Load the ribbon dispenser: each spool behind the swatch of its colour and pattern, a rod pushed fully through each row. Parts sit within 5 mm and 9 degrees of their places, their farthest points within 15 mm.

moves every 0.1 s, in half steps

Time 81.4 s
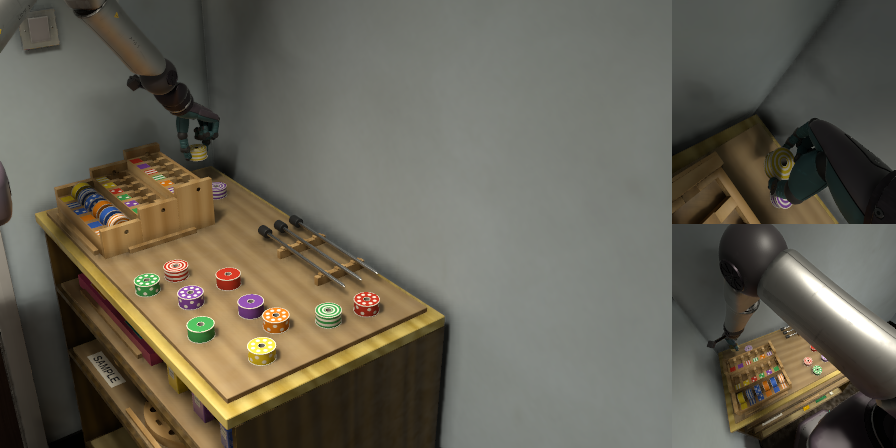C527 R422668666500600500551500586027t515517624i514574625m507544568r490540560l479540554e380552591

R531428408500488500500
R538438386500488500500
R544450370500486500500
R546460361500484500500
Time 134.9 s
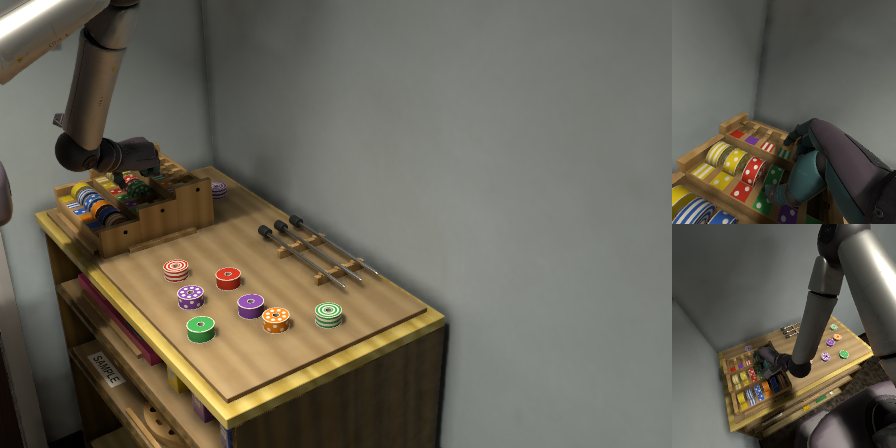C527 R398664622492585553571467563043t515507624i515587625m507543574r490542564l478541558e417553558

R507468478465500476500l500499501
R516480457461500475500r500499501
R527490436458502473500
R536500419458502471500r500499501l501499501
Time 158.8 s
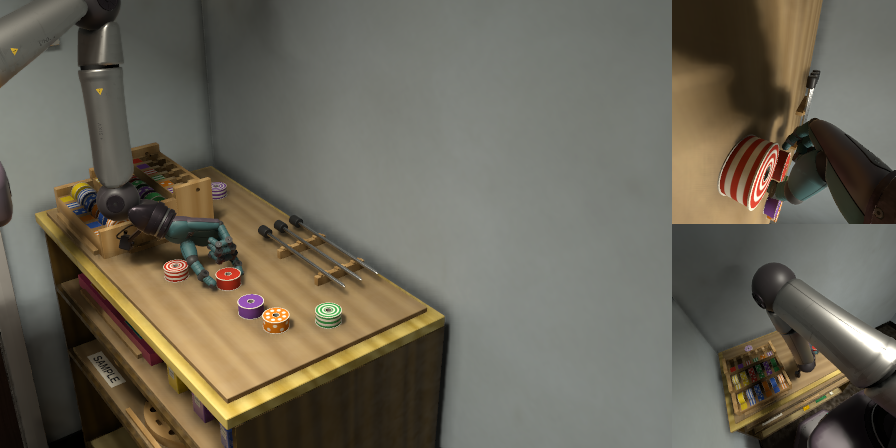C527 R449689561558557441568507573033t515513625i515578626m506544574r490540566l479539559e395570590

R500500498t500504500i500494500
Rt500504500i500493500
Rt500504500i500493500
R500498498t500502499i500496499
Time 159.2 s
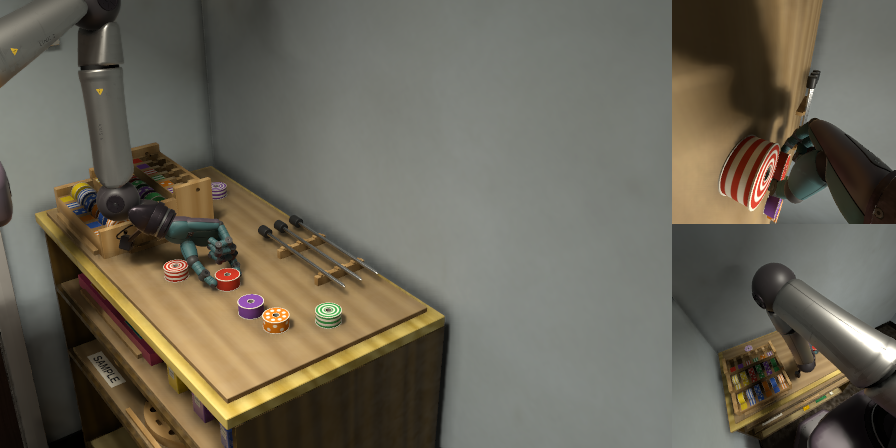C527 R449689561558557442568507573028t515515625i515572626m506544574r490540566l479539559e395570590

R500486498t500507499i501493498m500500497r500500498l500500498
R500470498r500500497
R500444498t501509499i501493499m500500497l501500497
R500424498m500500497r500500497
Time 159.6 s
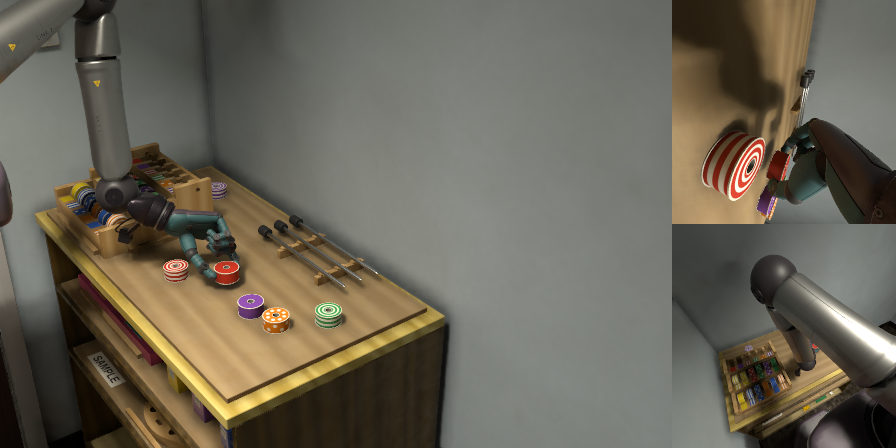C527 R449686561558557442568507573027t515515624i515572625m507544571r491540563l479539557e394566590

R500410500t501508499m500500497r500500497l501501498
R497406503502502501500m500500497l500500498
R487414522508502506500m500500497r499501498l500500498
R476422543514502513500
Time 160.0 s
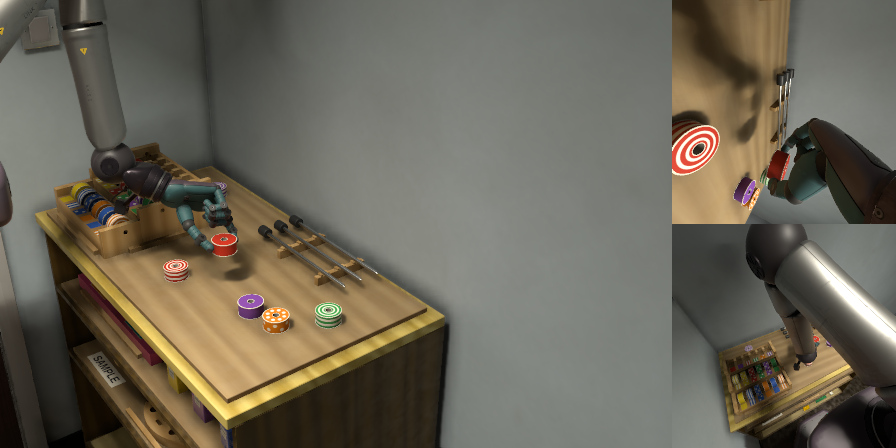C527 R448670563556559443568506573027t515516624i515572626m507544567r490541560l479540554e390551586

R460434572519502520500e456396453
R449440595527504524500r500501499l500501499e453400450
R440450609531504527500e453412450
R438456616534506531500
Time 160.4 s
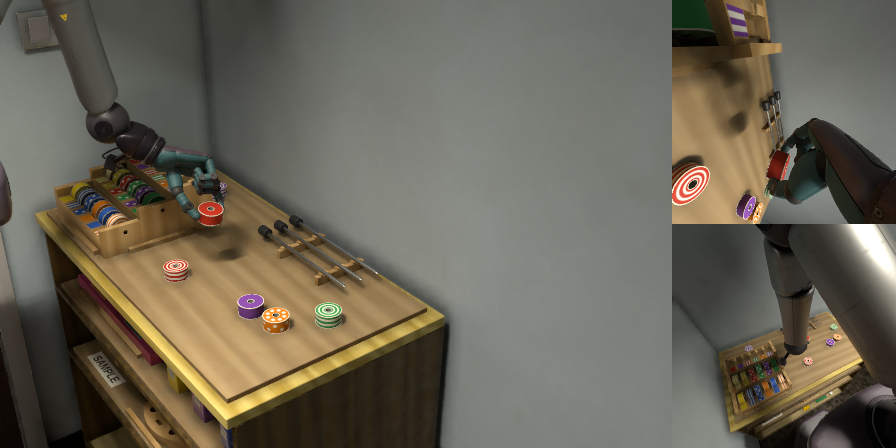C527 R440662578547574451569505573027t515516624i515572626m507544566r490542559l478541553e382535578

R437464621534504531500
R436468623535504533500
R436472623535504533500
R436474623535506533500
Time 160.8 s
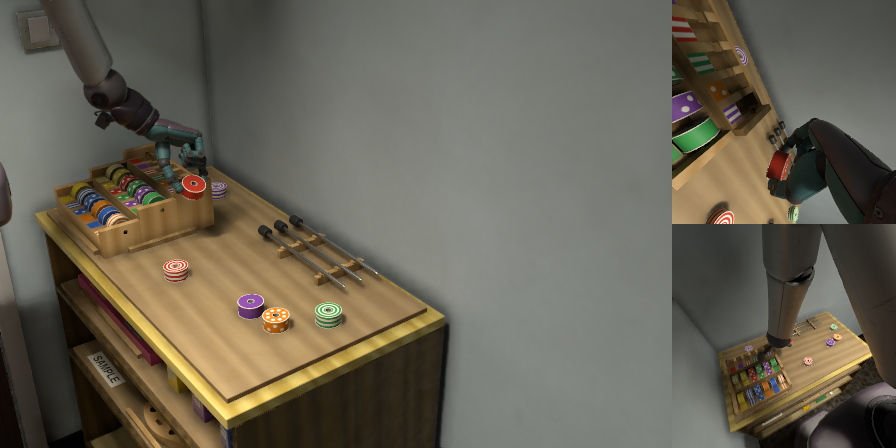C527 R429657598531588465570504571027t515516624i515572626m507544566r490542559l478541553e376527573

R437476621537506532500
R435478621537506532500
R435480621537504532500
R435482621537504532500
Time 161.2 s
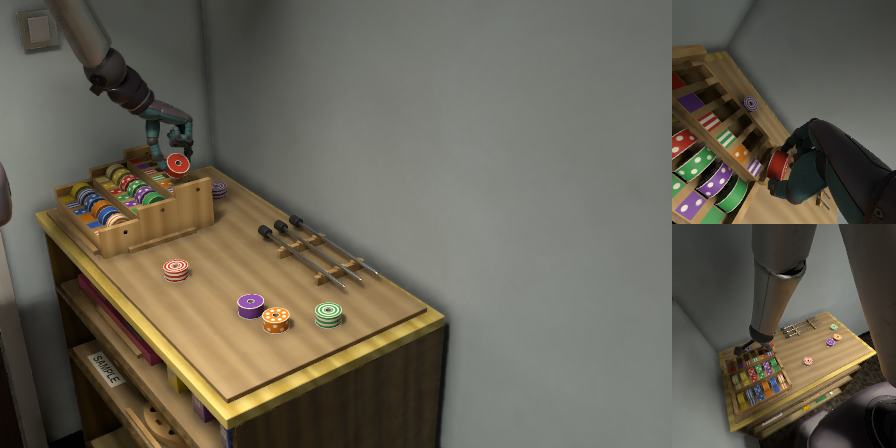C527 R418655619514598483572502570027t515516624i515572626m507544566r490542559l478541553e373524571

R437484621537504532500
R437486621537506532500
R438486618537506532500
R438488616537504532500
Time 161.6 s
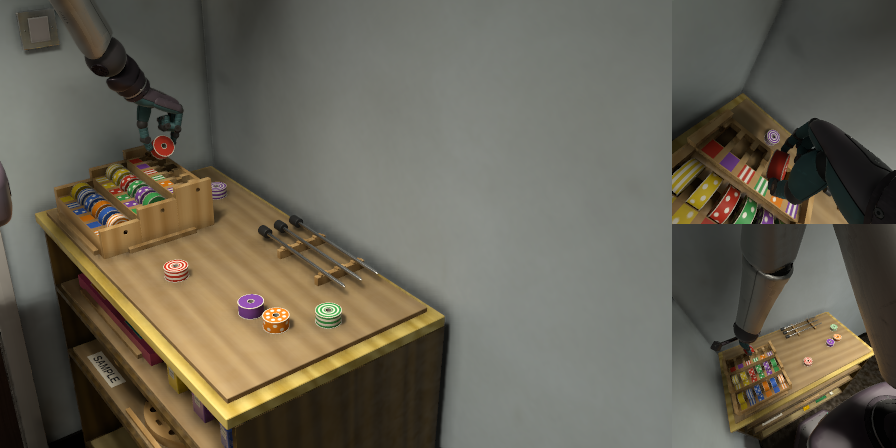C527 R409653637498600500573501568027t515516624i515572626m507544566r490542559l478541553e375526572

R443492605534504531500
R451496592532504529500
R459500576527504524500
R469508559524504521500
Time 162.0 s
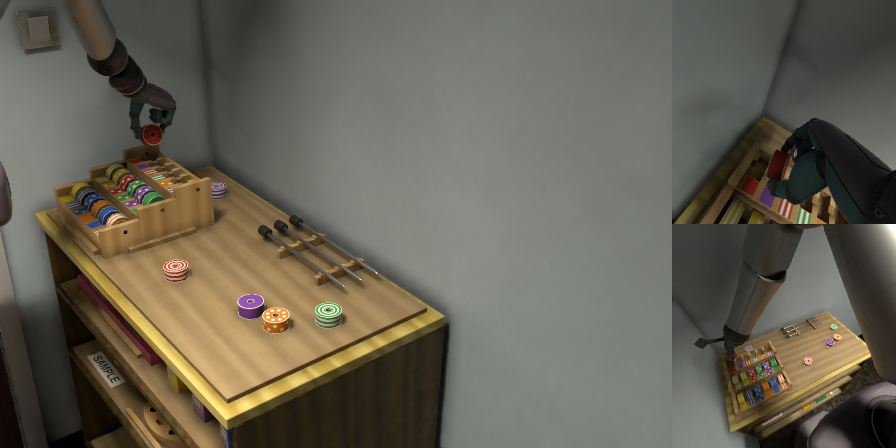C527 R399653655481596519574502567027t515516624i515572626m507544566r490542559l478541553e383531573

R480522536521502518500
R492536516518502516500
R497540505513502511500
R498534499510502508500
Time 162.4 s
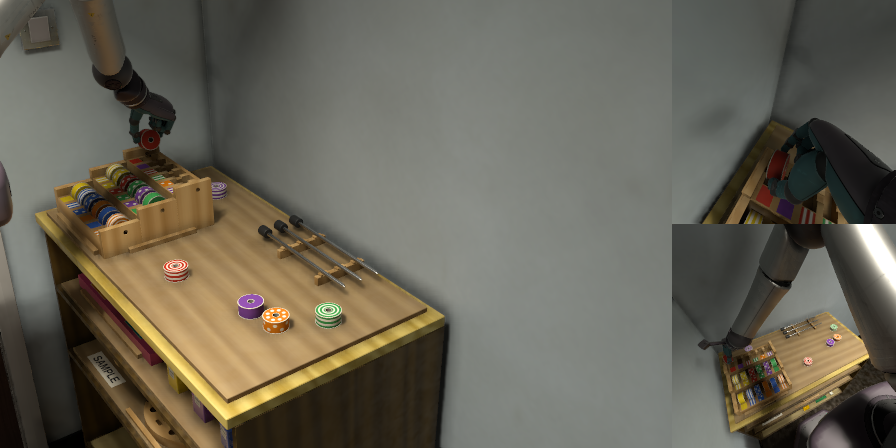C527 R397658658474593527575502566027t515516624i515572626m507544566r490542559l478541553e397539571

R498522499
R500512498502500501500
hold
hold
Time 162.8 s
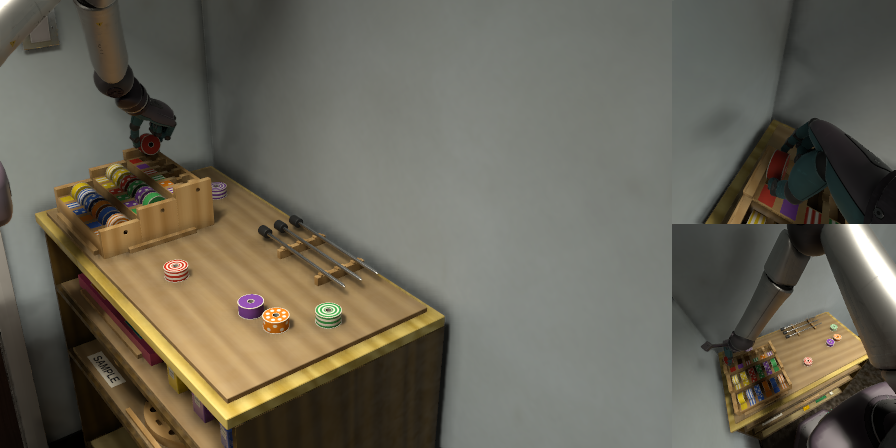C527 R397660659473592529575501566027t515516624i515572626m507544566r490542559l478541553e401543571

hold
hold
R499506496497502497500e496504509
R499512496495504495500e488504517
R496512501e484506520
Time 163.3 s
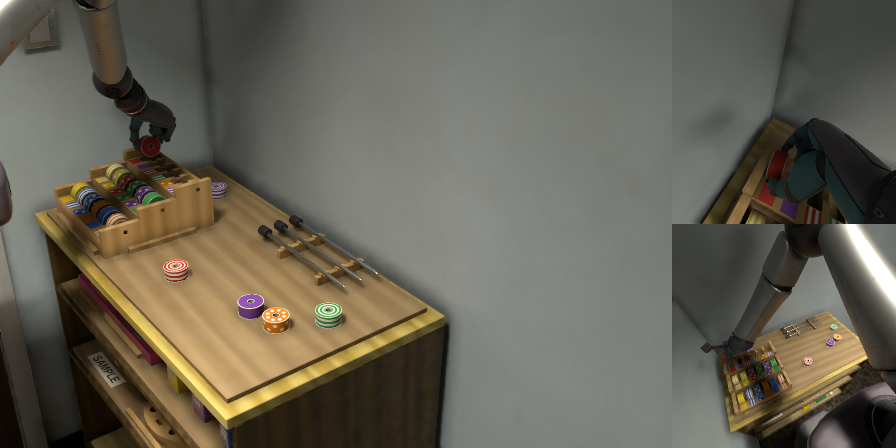C527 R397661658474593528576501565027t515516624i515572626m507544566r490542559l478541553e401544572

R495510503
R496512499505502503500
R502514493512500507500
R505514488517500512500
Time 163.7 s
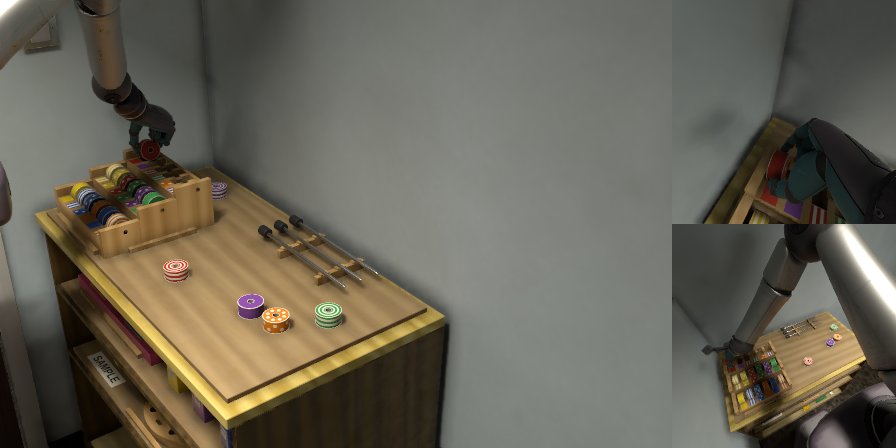C527 R397664659474592530576501564027t515516624i515572626m507544566r490542559l478541553e402546572

R508510490520500514500
R506508490518500514500
R506506490517500512500
R504510493515500511500
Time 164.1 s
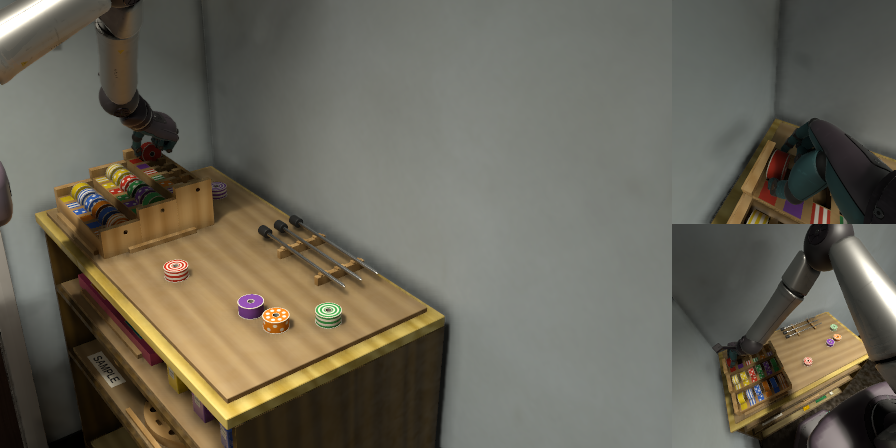C527 R398665658468587537576501564027t515516624i515572626m507544566r490542559l478541553e414555565

R502516493512500507500
hold
R501508498
hold
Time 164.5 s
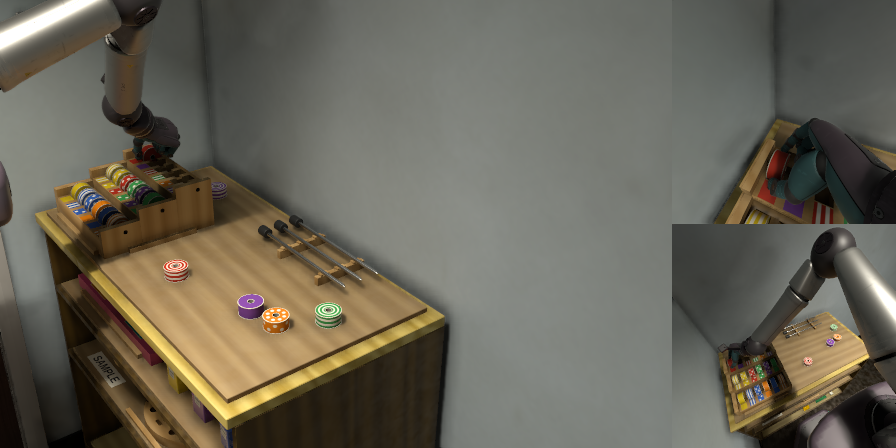C527 R398667658465584542576500565027t515516624i515572626m507544566r490542559l478541553e420561561

hold
hold
R500500498t500504500i500496500
Rt500501500i500501500
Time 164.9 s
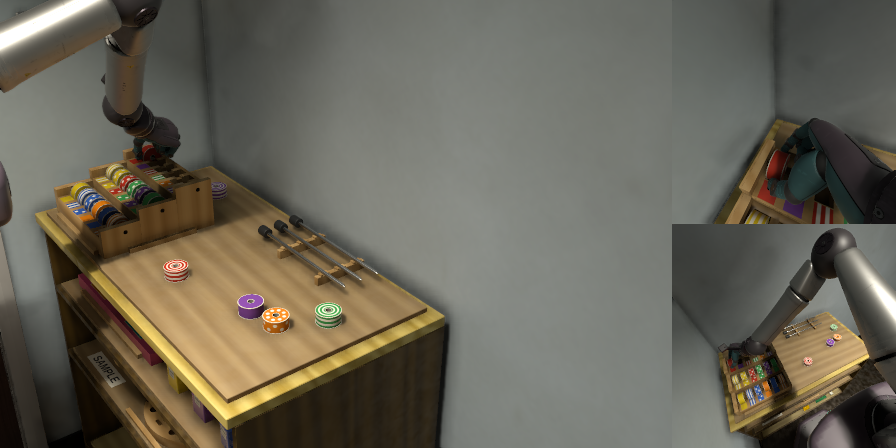C527 R398667658465584542576500565028t515515624i515572626m507544566r490542559l478541553e420561561

R500498498t500498500i500503500
Rt500496500i500505500
R499496496t500490500i500513500m500500502r500500502l500500501
R499492496t500489500i500516499m500500505l501498503
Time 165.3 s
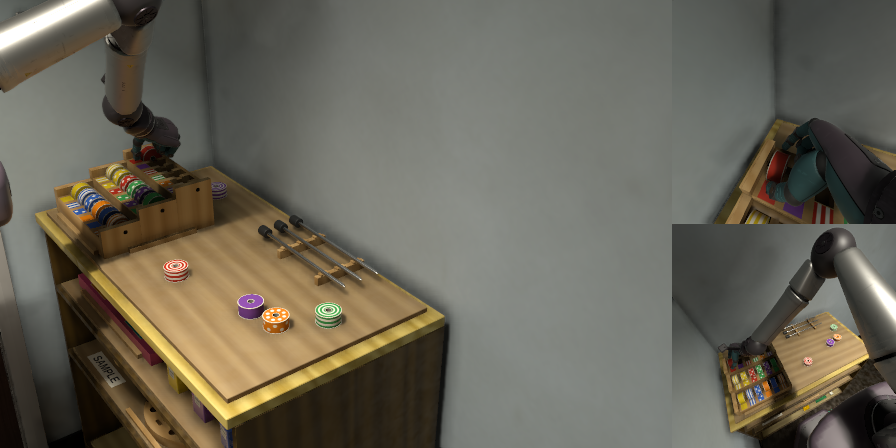C527 R398667658465584542576500564035t516511624i515578626m507544567r490542559l478541553e420561561

R499478496t499493500i500509499m500500506
R500462498t499500500i500502500m500500505r500500502l501498503
R500442498t500503500l500500502
R501430496r500500502l500500502
